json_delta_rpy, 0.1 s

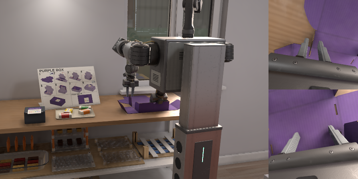R 517 -56 18, 52 -1 -85, -3 -100 0, 84. L 659 91 80, 14 0 -99, -2 -100 0, 27. Base. Camera -1328 832 647, 90 -35 -24, -36 -93 3

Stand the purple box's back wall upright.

{"left": {"position": {"x": 1.1, "y": 0.3, "z": -6.1}, "rotation": {"roll": 0.0, "pitch": 0.0, "yaw": -0.5}, "grip": 0.22}}
